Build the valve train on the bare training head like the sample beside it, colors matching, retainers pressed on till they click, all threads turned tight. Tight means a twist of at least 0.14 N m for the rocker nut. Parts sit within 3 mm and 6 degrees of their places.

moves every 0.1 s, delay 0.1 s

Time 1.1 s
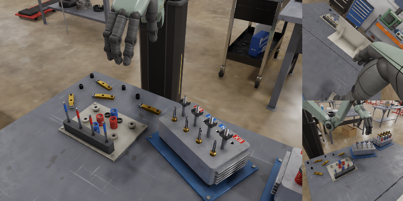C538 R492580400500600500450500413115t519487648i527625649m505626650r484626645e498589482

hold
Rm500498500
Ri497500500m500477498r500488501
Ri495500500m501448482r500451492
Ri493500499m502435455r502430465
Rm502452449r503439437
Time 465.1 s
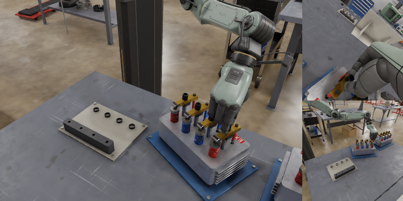C538 R551631385497600498441497419009t519536649i522575650m508554583r487551574e538576494

Rt486508500i513493500
Rt492508500i508493500
Rt500509500i501492499
Rt506509499i496491498
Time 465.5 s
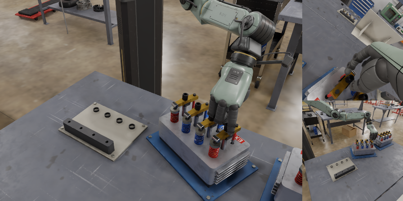C538 R551631385497600498441497419000t505543649i535569650m508554583r487551574e538576494

Rt508509499i495491498
Rt508505500i496495499
Rt508504500
Rt509504499i496496498
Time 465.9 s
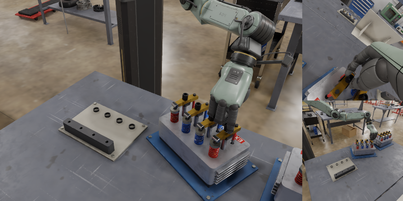C538 R551631385497600498441497419000t508546649i532566650m508554583r487551574e538576494

Rt509505498i495495497
Rt510505498i494495497
Rt510506497i494495497
Rt510507498i495494498
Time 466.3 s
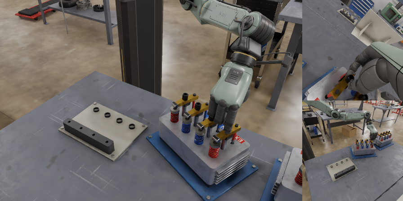C538 R551631385497600498441497419001t512542649i527569650m508554583r487551574e538576494

Rt510509498
hold
Rt504499500i499502500
Rt502496499i499505499
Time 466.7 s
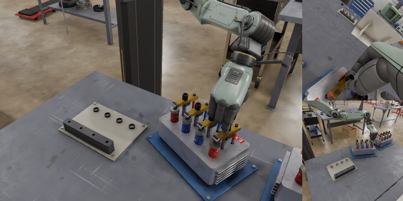C538 R551631385497600498441497419004t518540650i522571650m508554583r487551574e538576494

Rt501496499
Rt495498500i504503500
Rt489502500i510499500
Rt485507500i513494500
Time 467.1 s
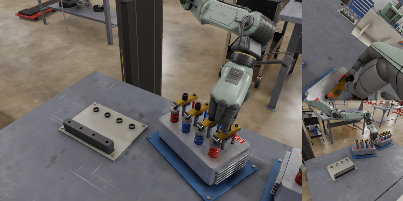C538 R551631385497600498441497419010t517536649i523576650m508554583r487551574e538576494

Rt489509500i510492500
Rt497509500i504492500
Rt505509499i498492499
Rt508509499i495491498
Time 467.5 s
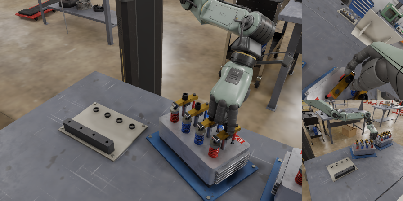C538 R551631385497600498441497419000t505545649i535567650m508554583r487551574e538576494

Rt508505499i495494498
Ri496495498
Rt508504499i496495498
Rt509505499i496495498
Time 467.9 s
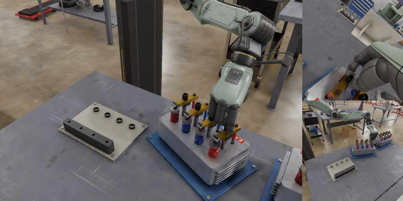C538 R551631385497600498441497419000t508545649i531567650m508554583r487551574e538576494

Rt510505498i496495497
Rt510506498i495495497
Rt511507498i495494497
Rt511508498i496493498
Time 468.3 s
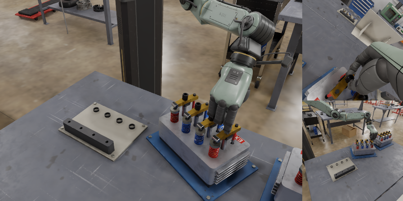C538 R551631385497600498441497419001t513541649i526570650m508554583r487551574e538576494

Ri498493498
Rt505500499i498501500
Rt503497499i499504499
Rt502496499i499505499
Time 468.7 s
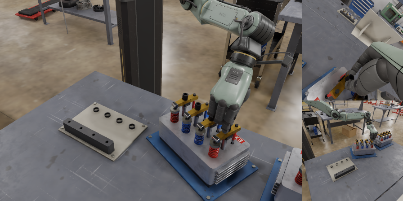C538 R551631385497600498441497419005t519539649i521572650m508554583r487551574e538576494

R500500500t497498500i502504500
Rt491501500i508501500
Rt486505500i512496500
Rt487508500i512492500
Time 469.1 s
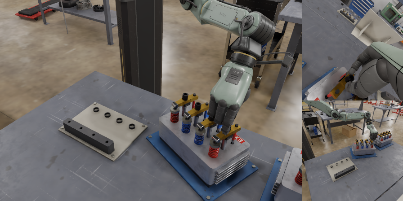C538 R551631385497600498441497419009t514537649i526575650m508554583r487551574e538576494

Rt493508500i506492500
Rt501509500i500492499
Rt507509499i495491498
Rt508508499i495491498
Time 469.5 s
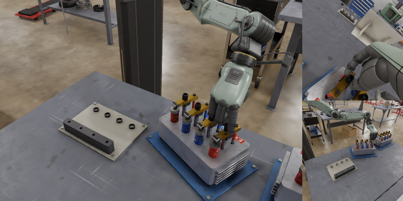C538 R551631385497600498441497419000t506546649i534566649m508554583r487551574e538576494

Rt508505500i496495499
Rt508504499
Rt509504499i496496498
Rt510505498i496496497
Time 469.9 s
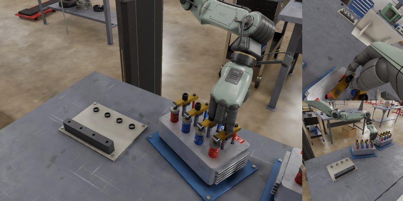C538 R551631385497600498441497419000t509545649i531567650m508554583r487551574e538576494

Rt510505498i495495497
Rt511506498i495495497
Rt511507498i495494498
hold
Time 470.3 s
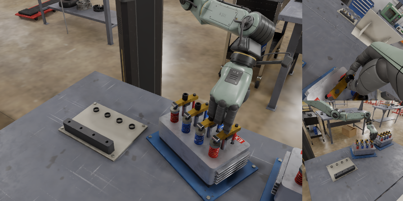C538 R551631385497600498441497419002t514541649i525570650m508554583r487551574e538576494

Rt508510497
Rt503499500i498503500
Rt502496500i498505500
Rt500496500i500505500
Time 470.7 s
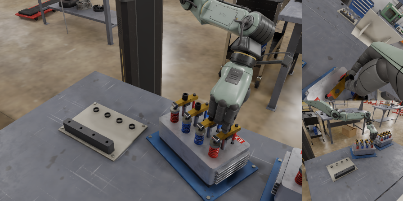C538 R551631385497600498441497419005t519539649i521572650m508554583r487551574e538576494

Rt494499500i506502500
Rt488503500i511497500
Rt486507500i513493500
Rt490508499i509492499
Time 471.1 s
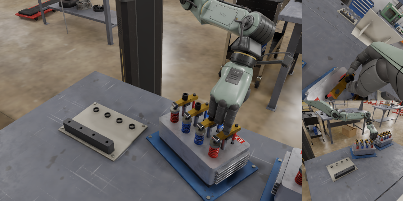C538 R551631385497600498441497419007t511538650i529574650m508554583r487551574e538576494

Rt498509499i502492499
Rt505509499i497492498
Rt508509499i494491498
Rt508505500i496495499
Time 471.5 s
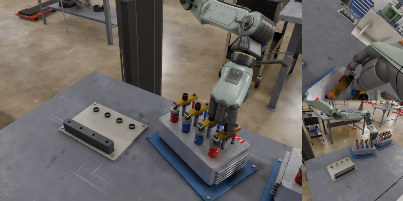C538 R551631385497600498441497419000t507546649i533565650m508554583r487551574e538576494

Rt508504499i496495498
Rt509504499i497495497
Rt509505498i496495497
Rt510505498i495495497
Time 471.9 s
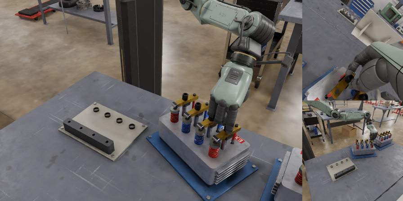C538 R551631385497600498441497419000t509544649i530567650m508554583r487551574e538576494

Rt510506498i494495498
Rt511507498i495494498
Rt510508498i496493498
hold
